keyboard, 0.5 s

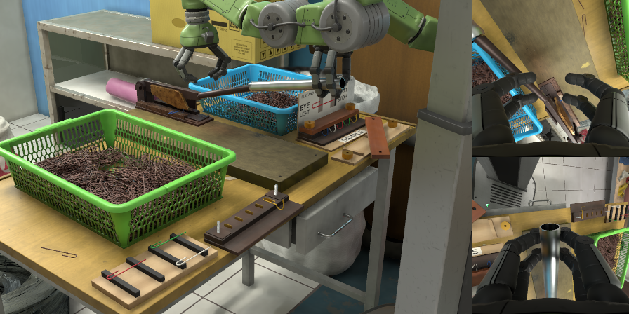R 208 424 1315, -13 89 -44, -64 -41 -65, 0, tips 19 -8 147, 18 3 145, -18 5 146, -18 -5 146. L -86 450 1489, 7 100 -5, -94 4 -35, 40, tips 18 28 130, 18 -28 131, -18 -28 131, -18 28 131. Base. Camera 621, 0 41 91, 100 1 0

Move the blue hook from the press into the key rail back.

R> a13 r68 w8 k11 e2 j1 thumb 0 12 -10 index 0 -15 -16 middle 0 -14 -17 ring 0 14 -17 L> a73 f30 w23 i4 e31 j2 x1
